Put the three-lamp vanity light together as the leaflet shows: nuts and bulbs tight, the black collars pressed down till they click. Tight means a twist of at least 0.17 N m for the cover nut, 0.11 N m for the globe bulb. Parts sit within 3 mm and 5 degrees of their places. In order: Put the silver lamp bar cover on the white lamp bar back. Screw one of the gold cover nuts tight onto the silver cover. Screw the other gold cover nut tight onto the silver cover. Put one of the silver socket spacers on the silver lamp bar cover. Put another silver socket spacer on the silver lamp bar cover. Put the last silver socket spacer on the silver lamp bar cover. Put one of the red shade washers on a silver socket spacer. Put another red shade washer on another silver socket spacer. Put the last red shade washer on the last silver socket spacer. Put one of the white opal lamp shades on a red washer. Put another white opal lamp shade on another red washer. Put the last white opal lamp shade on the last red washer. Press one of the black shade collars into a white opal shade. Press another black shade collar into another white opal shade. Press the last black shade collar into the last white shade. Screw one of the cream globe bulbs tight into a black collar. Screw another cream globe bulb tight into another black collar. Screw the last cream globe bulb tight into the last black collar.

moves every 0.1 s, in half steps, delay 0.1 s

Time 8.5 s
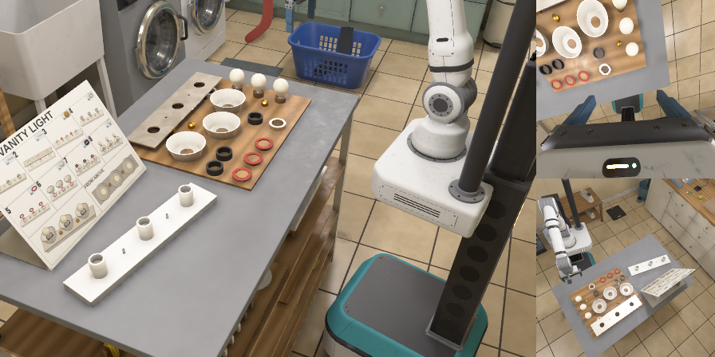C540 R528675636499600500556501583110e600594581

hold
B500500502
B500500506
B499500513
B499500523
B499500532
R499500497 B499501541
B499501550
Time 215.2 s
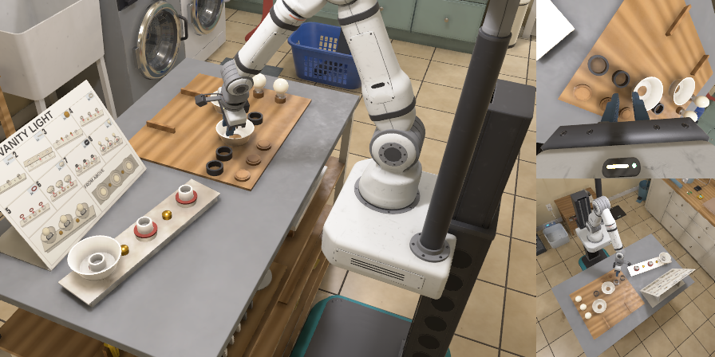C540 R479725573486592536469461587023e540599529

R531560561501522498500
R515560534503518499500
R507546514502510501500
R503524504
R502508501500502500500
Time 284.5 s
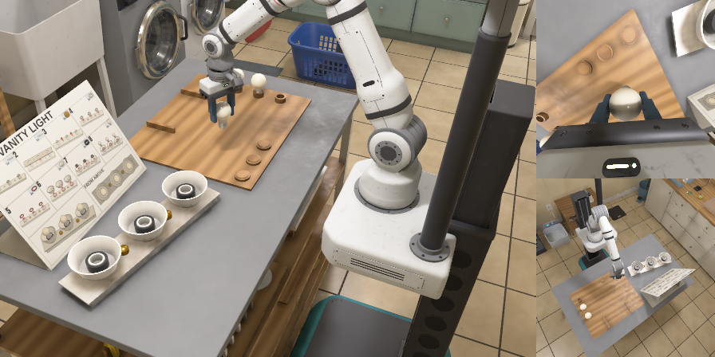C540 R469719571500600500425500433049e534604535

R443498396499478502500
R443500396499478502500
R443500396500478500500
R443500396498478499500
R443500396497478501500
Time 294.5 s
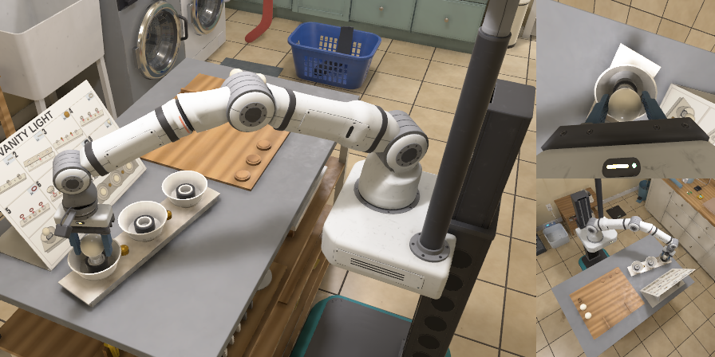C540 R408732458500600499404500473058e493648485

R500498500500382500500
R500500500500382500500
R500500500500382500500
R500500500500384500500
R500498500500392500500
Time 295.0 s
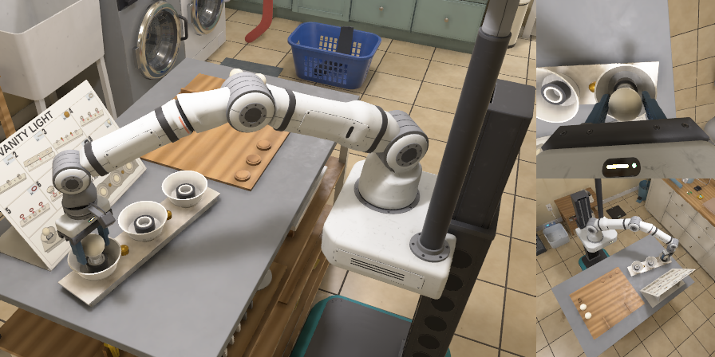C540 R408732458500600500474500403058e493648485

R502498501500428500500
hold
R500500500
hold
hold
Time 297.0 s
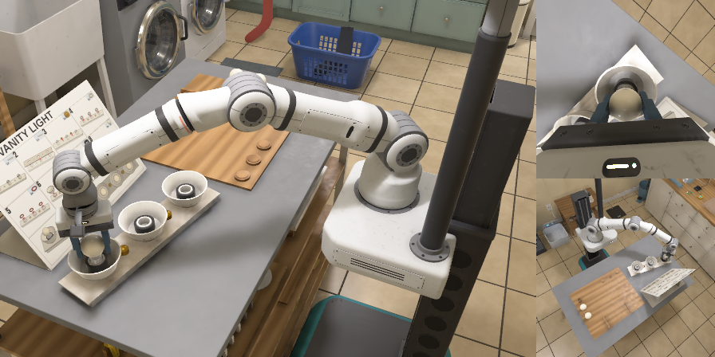C540 R408732458500600499400500502050e493648485

R502500501500618500500
R502500501500618500500
R502500501500618500500
R502500501500618500500
R502500501500618500500
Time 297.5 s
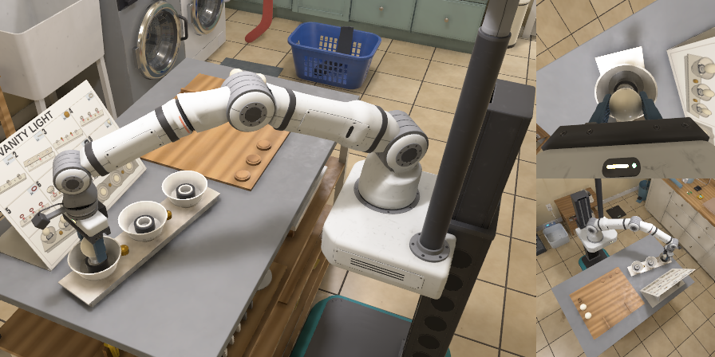C540 R408732458500600499451501587050e493648485

R502500501500618500500
R502500501502616501500
R502500501502616501500
R502500501500618500500
R502500501500618500500
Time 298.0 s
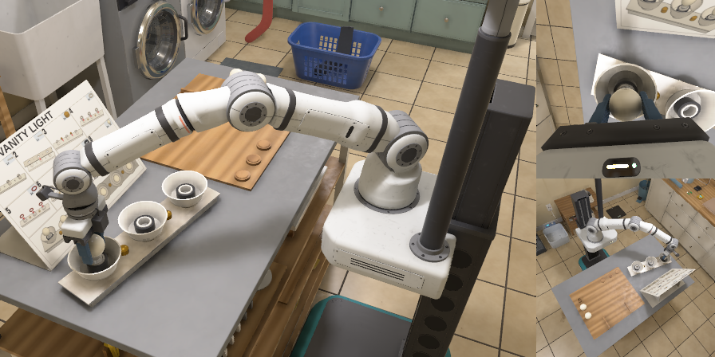C540 R408732458500600499541501591050e493648485

R502500501500618500500
R502500501500618500500
R503500499500618500500
R503500499500616500500
R503500499500616500500
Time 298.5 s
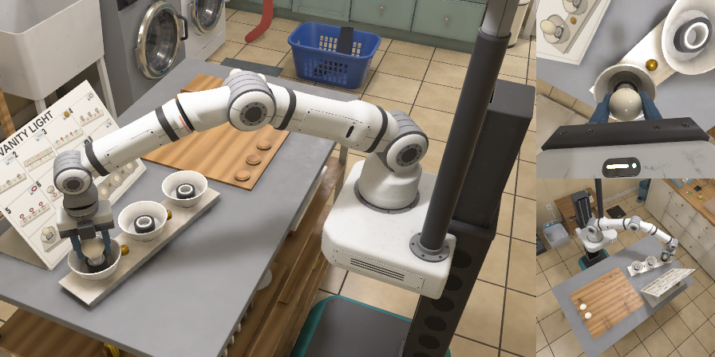C540 R408732458500600499600500501050e493647485

R501500498500618500500
R500500500500618500500
R500500500500618500500
R500500500500610500500
R500498500500572500500
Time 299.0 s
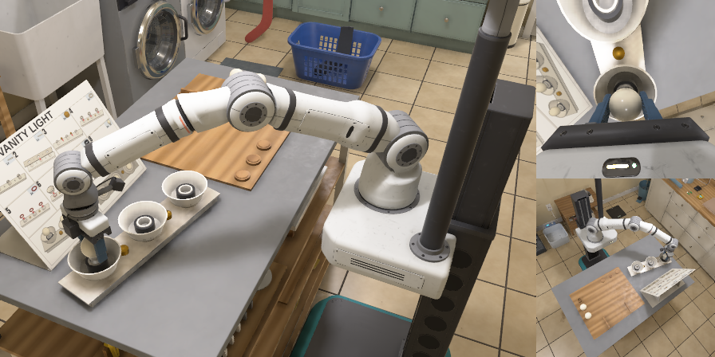C540 R408733458500600499555500417050e493648485

R500498500500528500510
R500498500500504500508
hold
hold
R503500499500492500500
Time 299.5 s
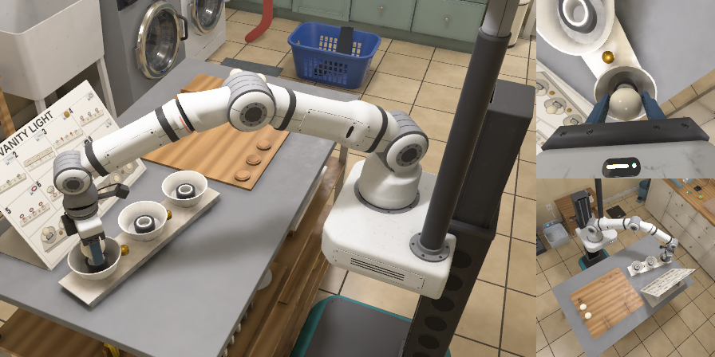C540 R408732458500600499551500414058e493648485

R503500499500454500500
R500500500500412500500
R500500500500388500500
R500500500500384500500
R500498500500382500500
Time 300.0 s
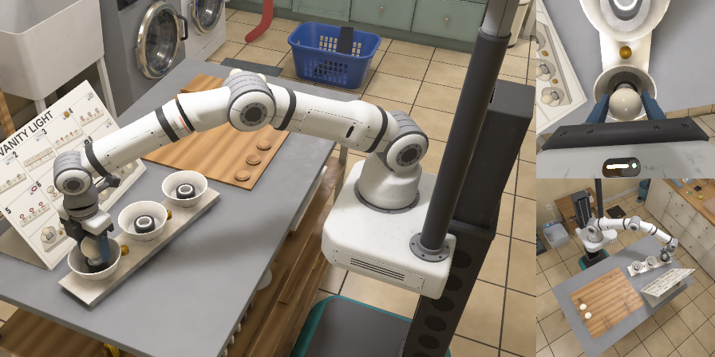C540 R408732458500600499598500479058e493648485

R500498500500382500500
R500500500500384500500
R502500501500384500500
R502500501500382500500
R500500500500382500500
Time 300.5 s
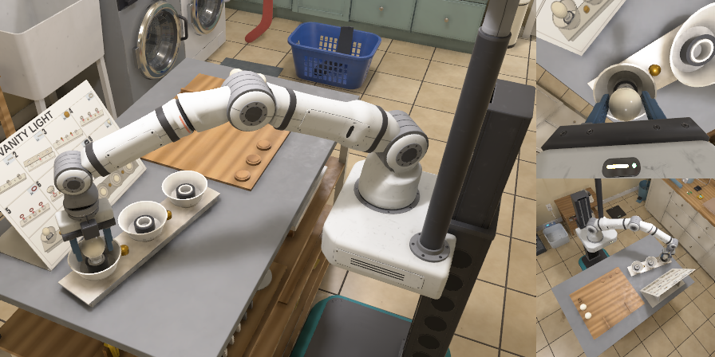C540 R408732458500600499575501566058e493647485

R500500500500382500500
R500500500502384501500
R500498500502384501500
R500498500500382500500
R500500500501382498500
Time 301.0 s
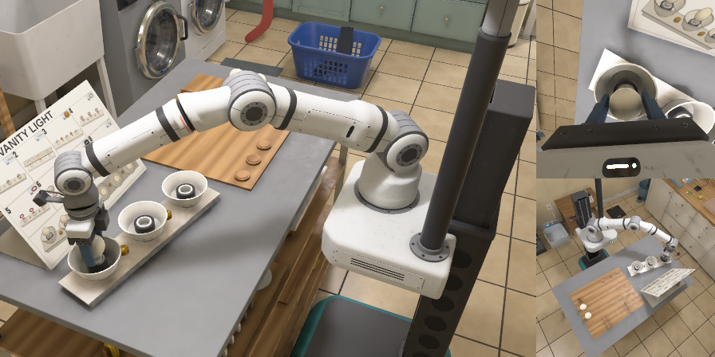C540 R408732458499600499482501598058e493647485

R500500500501384498500
R501500498500384500500
R502500501500382500500
R502498501500382500500
R500498500500382500500
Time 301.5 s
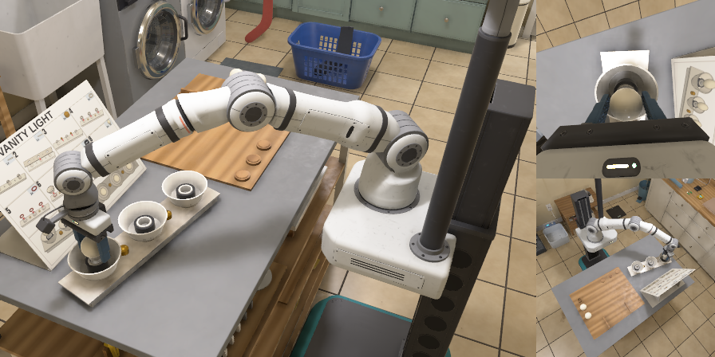C540 R408732458500600499403500525058e493648485

R500500500500384500500
R500500500500384500500
R500500500500382500500
R500500500500382500500
R500500500500382500500
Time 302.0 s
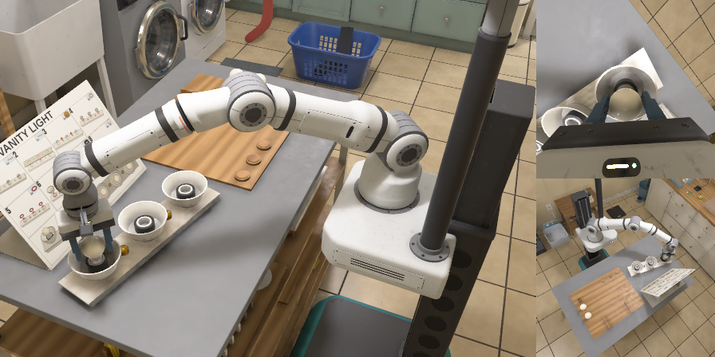C540 R408733458500600499422500437058e493648485

R500500500500384500500
R500498500500384500500
R502498501500390500500
R500498500500428500500
R500500500
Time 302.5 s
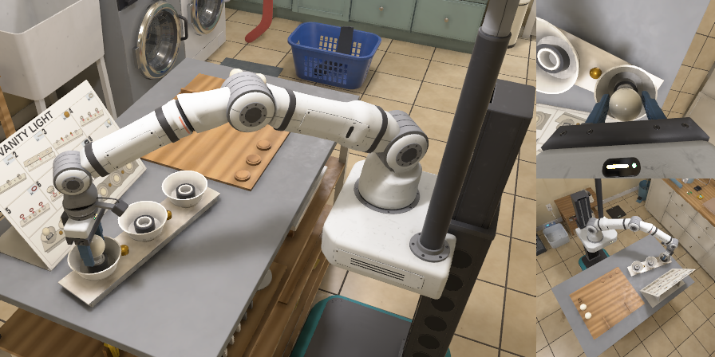C540 R408732458500600500503500400058e493648485

R500500500500496500500
hold
R500500500499500502484
R500500500
R500500500500500500500
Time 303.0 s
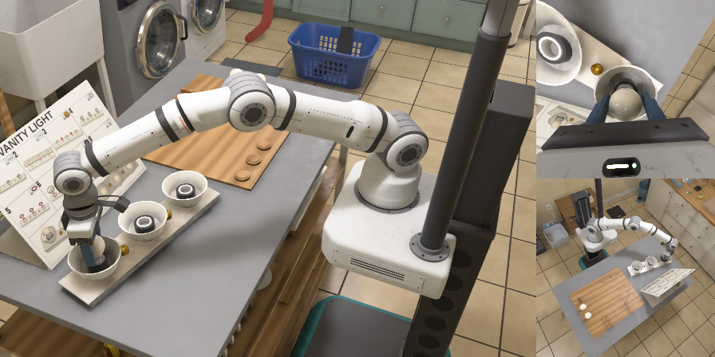C540 R408733458499600499505499400051e493648485

hold
R500498500500508500500
R500498500500546500492
R500498500500588500500
R500498500500612500500
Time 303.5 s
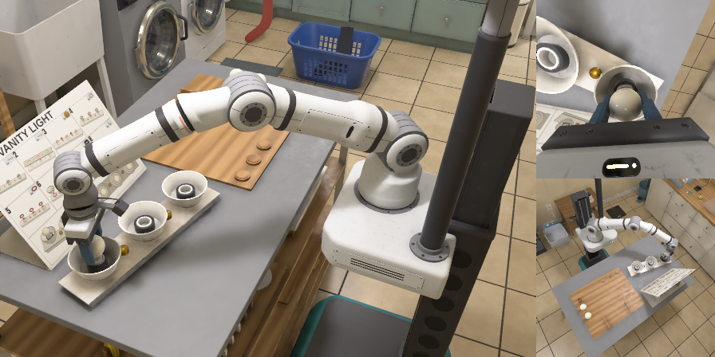C540 R408733458500600499465499406049e493648485

R500498500500616500500
R500498500500616500500
R500498500500618500500
R502498501500618500500
R502498501500618500500
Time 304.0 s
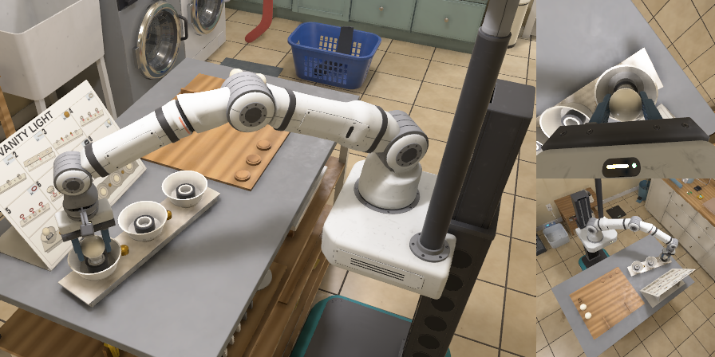C540 R408733458500600499404500472049e493648485

R502498501500616500500
R502498501500616500500
R502498501500618500500
R502498501500618500500
R502498501500618500500
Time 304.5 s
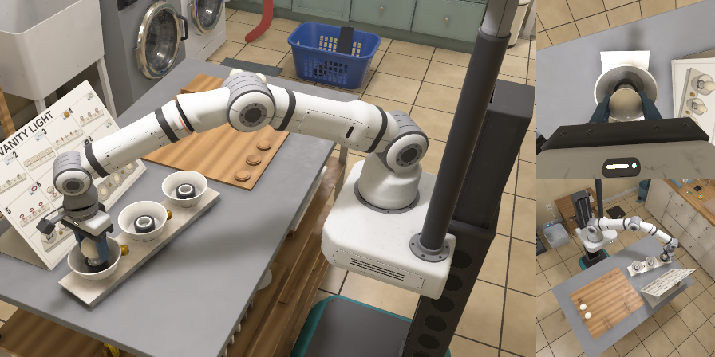C540 R408733458500600499427500568049e493648485

R502498501500616500500
R502498501500616500500
R502498501500612500500
R502498501500588500500
R502498501500558500500
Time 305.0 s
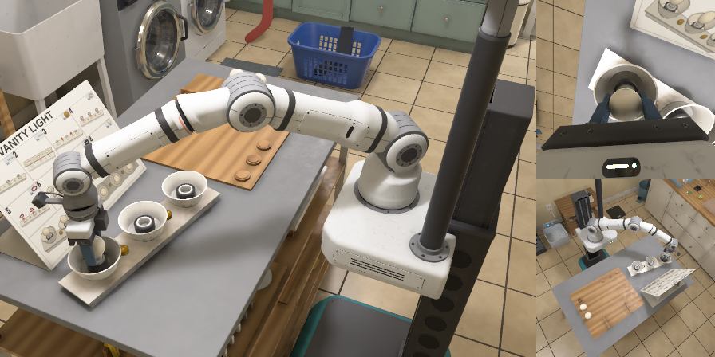C540 R408733458500600499518501598049e493648485

R502498501500542500500
R503498499500538500500
R503498499500538500500
R503498499500544500500
R503498499500570500500
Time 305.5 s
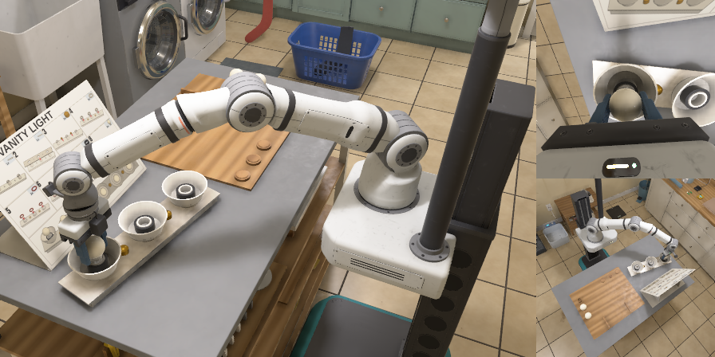C540 R408733458500600499553501585049e493648485

R503498499500592500500
R503498499500582500500
R503498499500558500500
R503498499500542500500
R503498499500538500500
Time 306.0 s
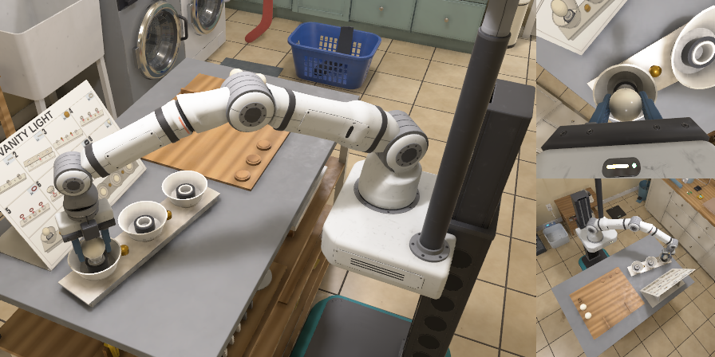C540 R408733458500600499591500541049e493648485

R503498499500538500500
R503498499500544500500
R501498498500570500500
R501498498500598500500
R501498498500612500500
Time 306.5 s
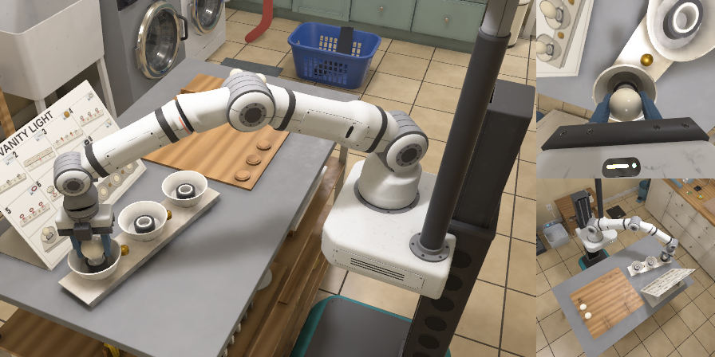C540 R408733458500600499598500481049e493648485

R501498498500610500500
R501498498500586500500
R501498498500560500500
R500498500500544500500
R500498500500538500500
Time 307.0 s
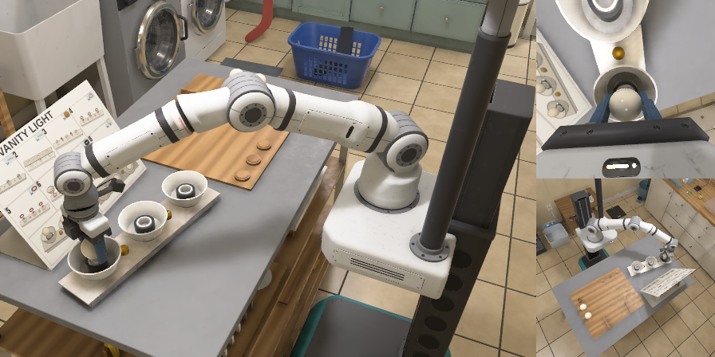C540 R408733458500600499570500429049e493648485

R500498500500538500500
R500498500500536500500
R500498500500524500500
R500498500500508500510
R500498500500500500509
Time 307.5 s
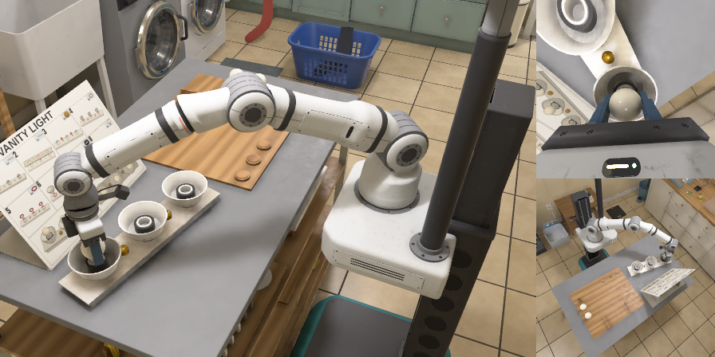C540 R408733458500600499552499414051e493648485

hold
hold
R502500501500492500500
R502500501500454500500
R500500500500412500500
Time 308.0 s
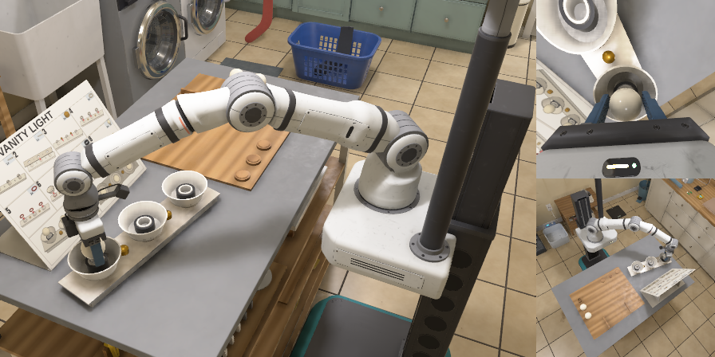C540 R408733458500600499568500427058e493648485

R501500498500388500500
R501500498500384500500
R502498501500384500500
R500498500500384500500
R500500500500382500500
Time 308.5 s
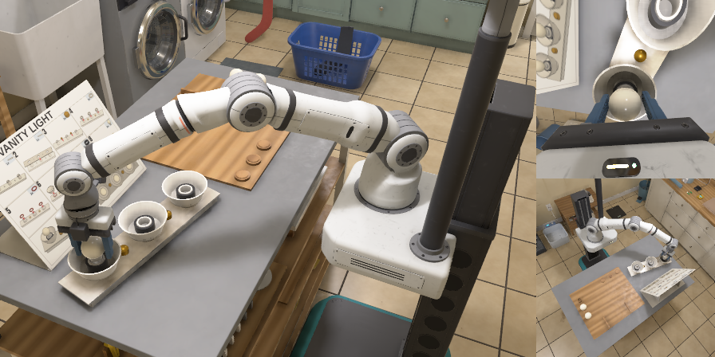C540 R408733458500600499599500510058e493648485

R500500500500382500500
R502500501500382500500
R500498500500384500500
R500500500502384501500
R500500500502382501500
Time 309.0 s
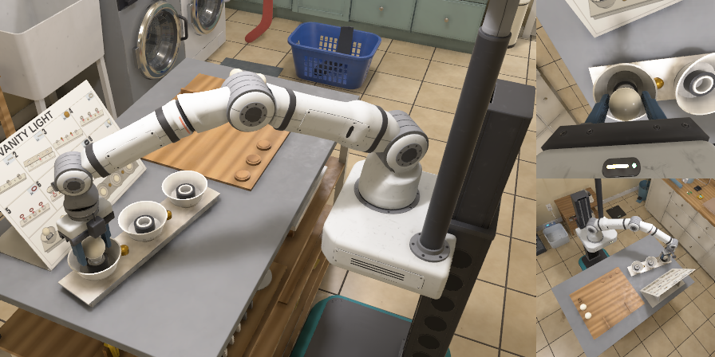C540 R408733458500600499542501591058e493648485

R502500501500382500500
R500498500501382498500
R500498500501384498500
R500500500500388500500
R502500501500414500500
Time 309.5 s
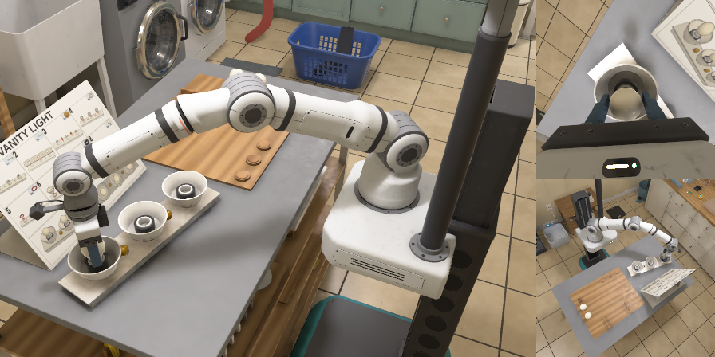C540 R408733458500600499444500583058e493648485

R500500500500442500500
R501500498500458500500
R500500500500460500500
R500498500500462500500
R500498500500458500500
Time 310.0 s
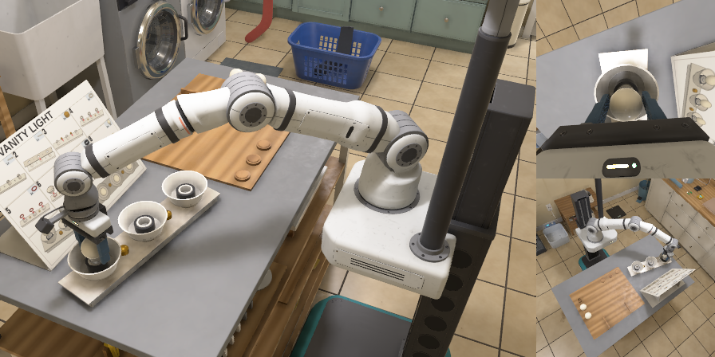C540 R408733458500600499413500549058e493648485

R500500500500432500500
R500500500500402500500
R500500500500386500500
R500500500500384500500
R502498501500384500500
